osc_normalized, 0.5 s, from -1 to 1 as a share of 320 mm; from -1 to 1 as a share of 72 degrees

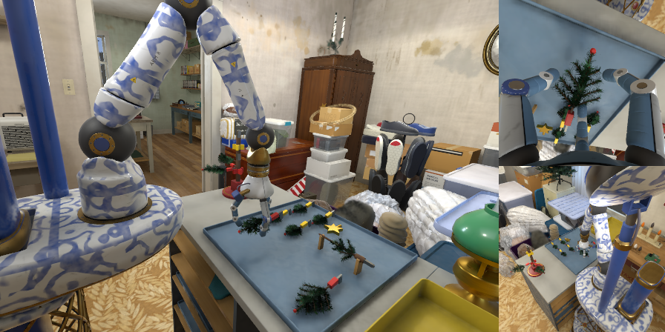R 386 -135 96, 0 0 -100, 19 98 0, 75, tips 0 -47 146, 38 22 147, -40 24 146. Base. Camera 1 -619 456, 56 77 -29, 81 -58 5

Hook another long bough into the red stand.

[0.177, 0.258, 0.080, -0.032, 0.036, 0.395, 0.15, 0.000, 0.000, 0.000, 0.000, 0.000, 0.000, -0.001, -0.003, 0.000, 0.000, 0.000, 0.000]
